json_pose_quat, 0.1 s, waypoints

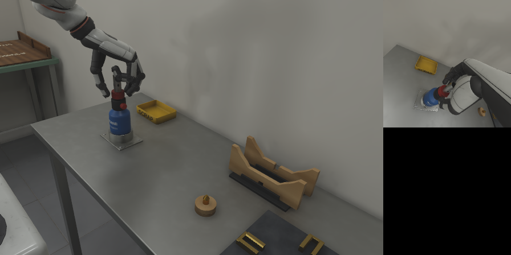R 533 199 174, 0 0 -100, 95 -30 0, 45, tips 21 33 176, 34 99 178, 10 99 178, -14 57 93, -30 55 84. Base. Camera 103 -529 525, 63 60 -50, 71 -70 5
{"arm": {"position": [0.533, 0.199, 0.174], "rotation": [0.001, -0.807, -0.590, -0.001], "gripper": 0.045, "thumb": [0.021, 0.033, 0.176], "index": [0.034, 0.099, 0.178], "middle": [0.010, 0.099, 0.178], "ring": [-0.014, 0.057, 0.093], "little": [-0.030, 0.055, 0.084]}, "base": [0.000, 0.000, 0.000]}

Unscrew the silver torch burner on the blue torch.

{"arm": {"position": [0.533, 0.199, 0.173], "rotation": [-0.003, -0.911, -0.413, 0.002], "gripper": 0.044, "thumb": [0.022, 0.033, 0.176], "index": [0.034, 0.099, 0.177], "middle": [0.009, 0.099, 0.177], "little": [-0.030, 0.056, 0.083]}}
